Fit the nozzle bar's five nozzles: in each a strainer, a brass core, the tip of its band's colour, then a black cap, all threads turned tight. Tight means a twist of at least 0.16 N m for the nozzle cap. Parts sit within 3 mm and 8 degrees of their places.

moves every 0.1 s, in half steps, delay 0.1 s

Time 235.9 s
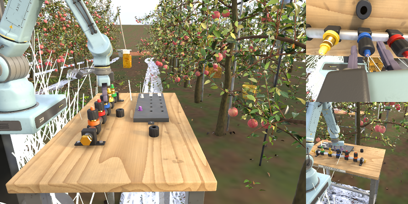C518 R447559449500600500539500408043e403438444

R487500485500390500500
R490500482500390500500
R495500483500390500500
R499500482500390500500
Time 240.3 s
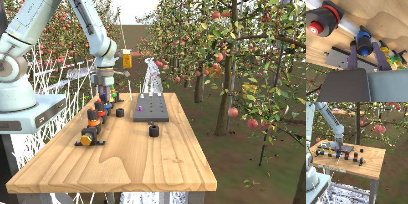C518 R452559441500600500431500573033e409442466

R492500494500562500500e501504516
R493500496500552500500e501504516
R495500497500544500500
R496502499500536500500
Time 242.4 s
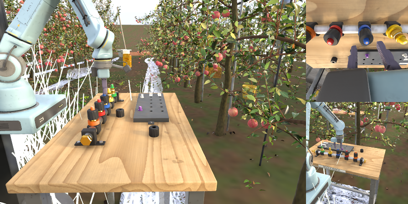C518 R453550437500600500473501596043e405441472

R561492461500418500500
R560506463498414501500
R556510464500414500500
R553510468500414500500
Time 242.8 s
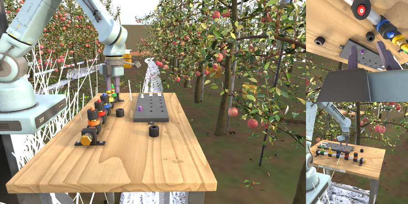C518 R465548429500600499423500564043e410443462

R553510468500412500500
R550508471500414500500
R549508469500414500500
R549510469500414500500
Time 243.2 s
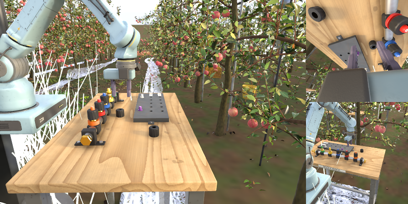C518 R476550422500600500400500504043e417448452

R551510468499414498500
R551512468499414498500
R551514468500414500500
R553520468500412500500
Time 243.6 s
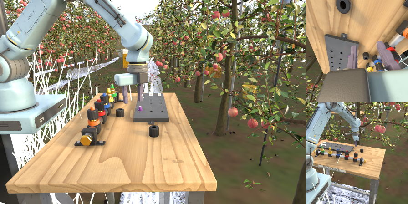C518 R487553416500600500418500443043e423454441

R552528466500414500500
R547538469500424500500
R537544478499436498500
R523544487499452498500
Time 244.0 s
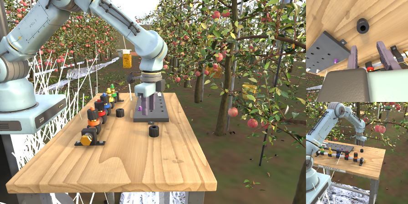C518 R498560409499600500464500407043e430465431

R511538495499468498500
R504522499
R498508501500496500500
hold
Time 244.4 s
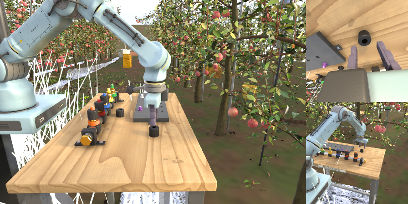C518 R500566407500600500484500401043e433471427

hold
hold
R500520500
R499540498
R499546496
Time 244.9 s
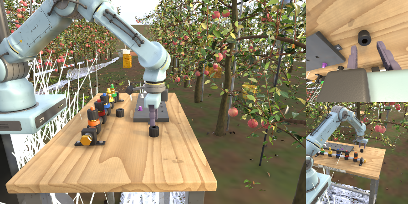C518 R500567407500600500484500401043e434471426

R499536496
R499520498
hold
hold
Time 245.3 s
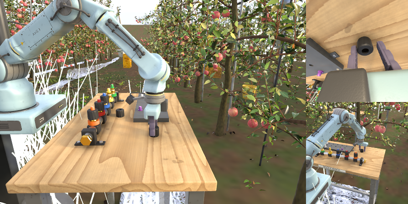C518 R500575407500600500484500401043e436476425

hold
R500500500500500500480
hold
hold
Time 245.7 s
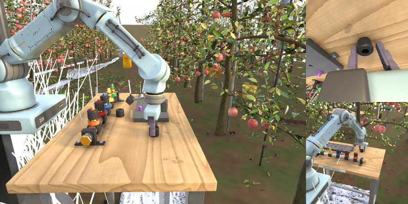C518 R500575407500600500484500401037e436476425

hold
hold
hold
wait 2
R492482507500492500500
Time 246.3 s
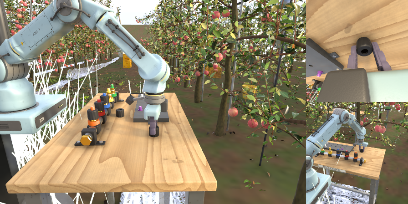C518 R500575407500600500484500401032e436476425

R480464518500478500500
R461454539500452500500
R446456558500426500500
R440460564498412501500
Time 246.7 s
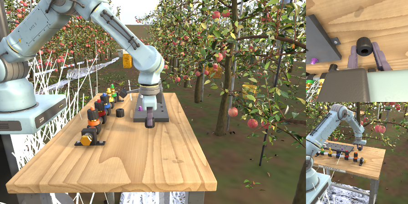C518 R494568413500600500510500401032e431468426

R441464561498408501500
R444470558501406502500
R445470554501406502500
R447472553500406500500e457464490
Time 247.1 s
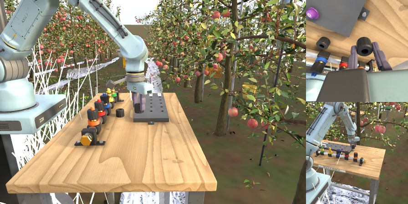C518 R481560426500600500571500430033e421456428

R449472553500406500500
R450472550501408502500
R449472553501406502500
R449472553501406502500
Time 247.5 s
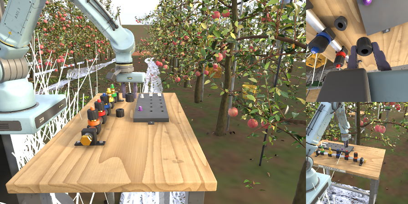C518 R470554438500600500600500493032e412448427

R447472553500408500500
R444470558500406500500
R442470559501408502500
R441476559501416502500
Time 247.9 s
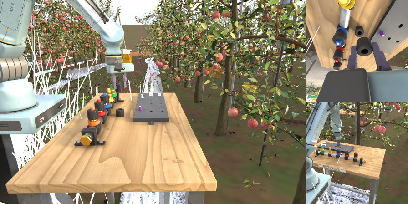C518 R459548450500600500580500559032e403442428

R442484559501426502500
R457502544501448502500
R475518528501468502500
R489518514502484499500
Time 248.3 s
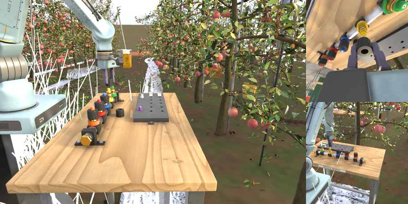C518 R448546461500600500544500590032e398438430

hold
hold
hold
R500500500
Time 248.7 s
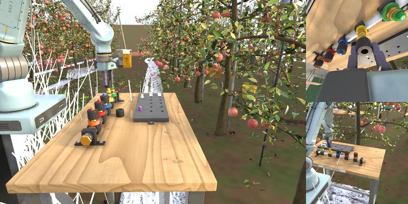C518 R447547462500600501539499592032e399438430

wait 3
R500502500
R500504500
R500508500
R500510500
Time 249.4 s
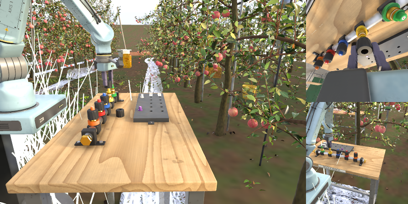C518 R447548462500600501540499592032e399438430

R500512500
R500510500
R500510500
R500510500
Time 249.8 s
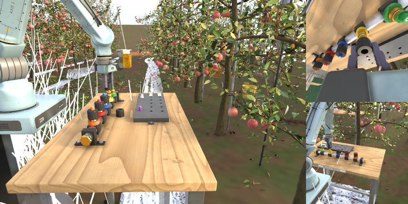C518 R447550462500600501540499592032e401439430

R500510500
R500510500
R500510500
R500510500
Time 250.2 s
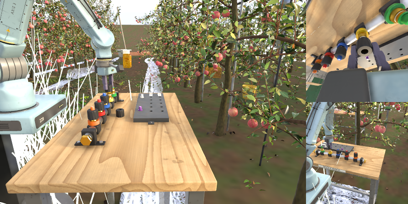C518 R447553462500600501540499592032e402440430

R500512500
R500512500
R500510500
R500510500
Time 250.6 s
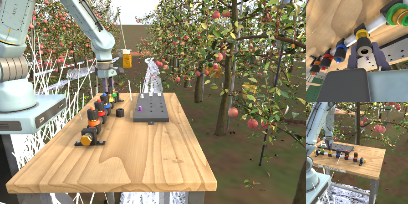C518 R447555462500600501540499592032e404441430

R500510500
R500510500
hold
hold
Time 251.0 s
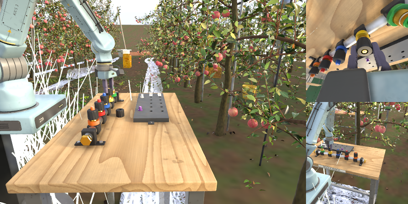C518 R447556462500600501540499592032e405442430

R498502499
R498498499
R498500501
R500502500
R500504500
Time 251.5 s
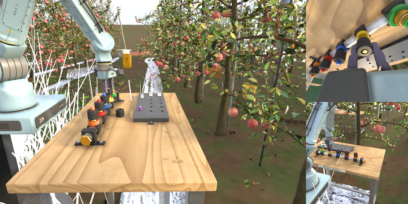C518 R447556462500600501540499592032e405442430

R500506500
hold
R500506500499500502500
hold
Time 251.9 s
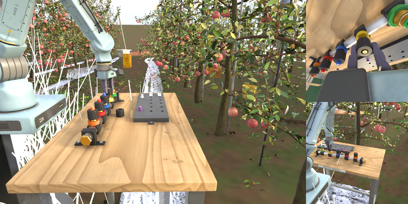C518 R447556462501600501540499592032e405442430

hold
R502502499
R502498499
R502500499
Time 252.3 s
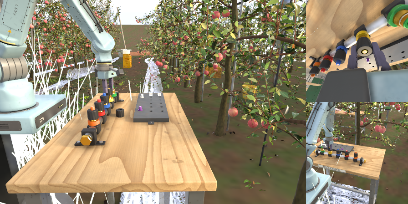C518 R447556462500600500540500592032e405442430

R500502500
R500504500
R500506500
hold
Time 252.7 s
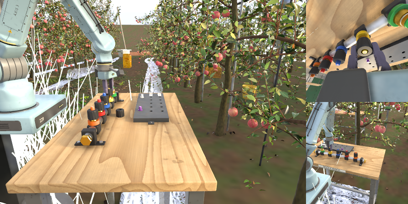C518 R447557462500600500540500592032e406442430

hold
R499500502500528500500
R495502506500562500500
R492502509500588500500
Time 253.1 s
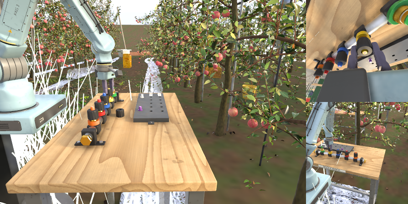C518 R446557462499600500552500585032e406442431

R493502511500606500500
R493502512500614500500
R496502514500614500500
R500502515500614500500
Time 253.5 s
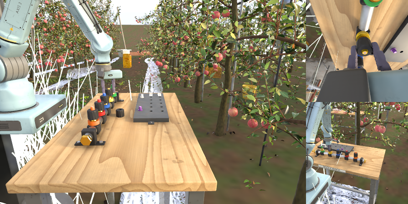C518 R445557464499600500597500525032e404439440

R503502516500616500500
R506502513500614500500
R508502512500614500500
R511502509499614498500
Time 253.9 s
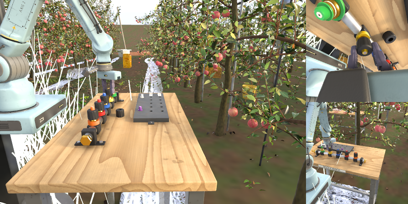C518 R445557468499600500582501443032e403438449

R513502509500614500500
R514502504500614500500
R515502502499614498500
R514502498500616500500
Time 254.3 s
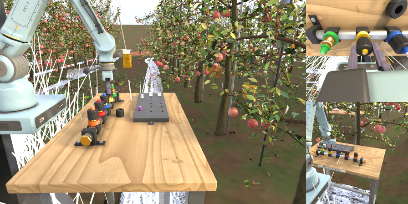C518 R448557469500600500512500401032e403438457

R515502495500616500500
R512502492500614500500
R512502490500612500500
R509502487500614500500
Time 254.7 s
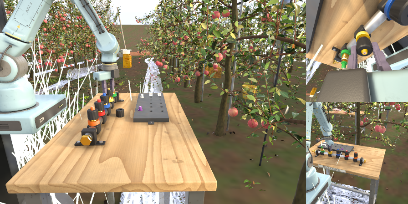C518 R451557468500600500433500426032e404439465

R506502486500614500500
R504502484500614500500
R500502485500612500500
R498502486500614500500
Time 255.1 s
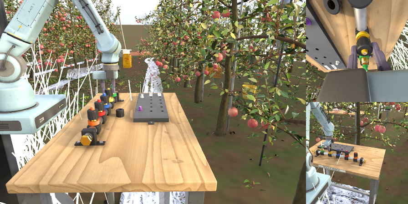C518 R453557465500600500400500502032e404440472

R494502487500614500500
R490502488500612500500
R489502491500610500500
R489502493500594500500
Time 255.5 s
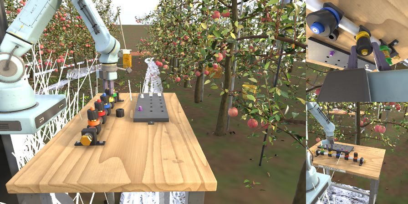C518 R451557462500600500435500576032e403442480

R493502496500570500500
R496502499500538500500
R500502500499514498500
hold
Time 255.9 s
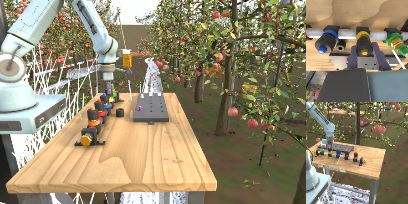C518 R450557461500600499474501597032e402444486

hold
R500500500500500500500
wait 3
R500500500500500500511
hold
hold
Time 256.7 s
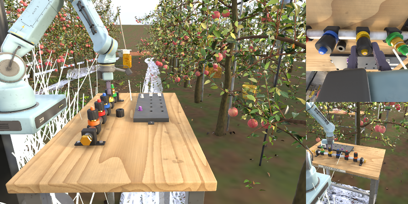C518 R450557461500600499475501597032e402444486

hold
R501500502500496500500
R504500501500474500500
R510500499500446500500
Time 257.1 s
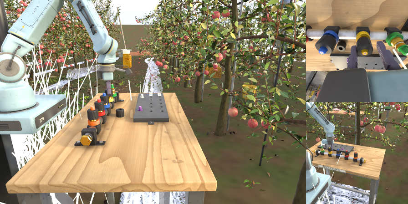C518 R450557461500600499474501597043e402444486

R515500502500418500500
R515500508500398500500
R513500515500388500500
R510500518500386500500
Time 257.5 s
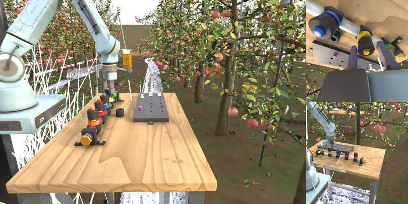C518 R452558462500600499426500568043e404442479

R503500518500386500500
R501500518500388500500
R497500520500388500500
R493500519500386500500
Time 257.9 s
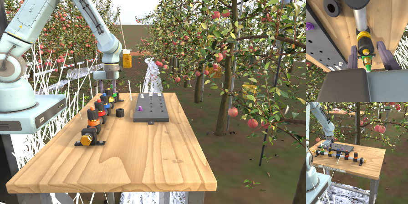C518 R453558466500600500401500489043e404441472

R488500516498386501500
R485500513498386501500
R484500509500388500500
R483500505500388500500
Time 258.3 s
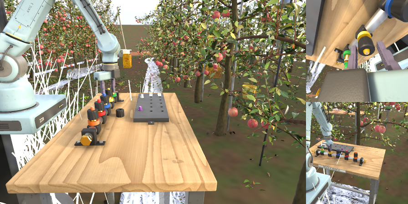C518 R451558469500600499444499417043e404439466

R482500503500386500500
R479500500501386502500
R481500493501386502500
R483500491500386500500
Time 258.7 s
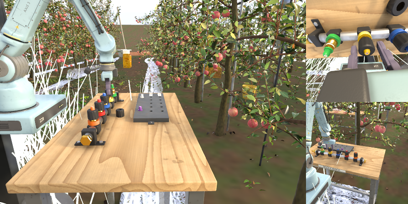C518 R447558470500600500525500403043e403438458

R486502488500386500500
R489500484500386500500
R492500481500386500500
R494500481500386500500
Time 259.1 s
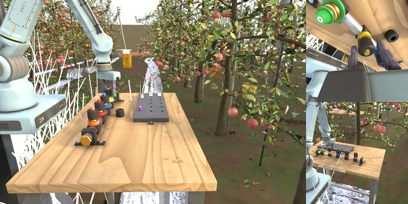C518 R444558468499600500590501456043e403438450

R500500479500388500500
R504500480500388500500
R509500483500388500500
R512500486500390500500
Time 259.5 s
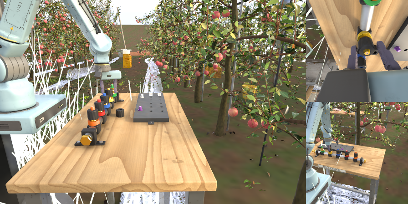C518 R444558463500600500592500538043e404439440

R514500490500406500500
R511500497500422500500e511516461
R509500502500450500500e511514474
Re505506490
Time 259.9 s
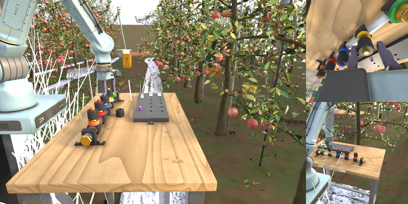C518 R446558461500600500544500590043e406442431

hold
hold
R500502500500500500482
hold
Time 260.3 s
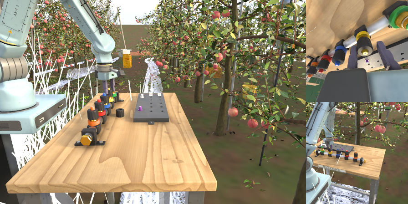C518 R447558462500600500536500593043e406443430

R500500500
hold
hold
hold
